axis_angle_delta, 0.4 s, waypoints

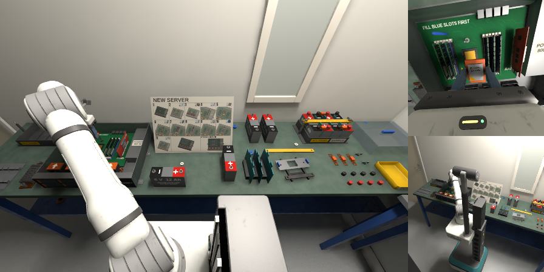R 496 -527 122, -1 1 -100, -100 3 1, 43. Base. Head -90 46. Camera -76 69 737, 0 -70 -72, -100 0 0

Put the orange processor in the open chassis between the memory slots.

position: 1.8 -0.4 -7.8; rotation: -0.23 -0.23 0.94 2.1; gripper: 4.0
base: 0.0 0.0 0.0
